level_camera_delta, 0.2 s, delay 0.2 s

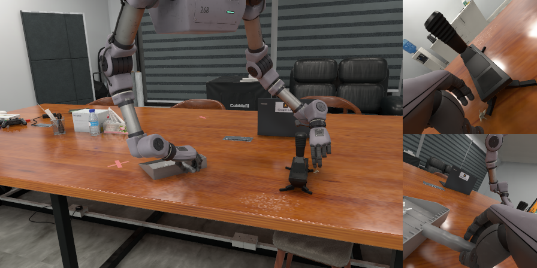R -61 451 1122, 20 91 36, 82 -36 45, 20, tips 15 30 124, 22 65 125, 5 64 125, -12 62 122, -31 60 109. L 451 464 1170, 12 99 -8, 31 4 95, 48, tips 15 -16 125, 23 -79 126, 5 -78 125, -11 -40 66, -27 -37 59. Base. Camera 1257, -1 27 96, 100 4 0

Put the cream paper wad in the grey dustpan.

R500500500500500500485t501510498i499493498m500498499r500497499l500500500 L499530496500500500494t500497500i500504500m500502500r500500499l500500500 B500500500
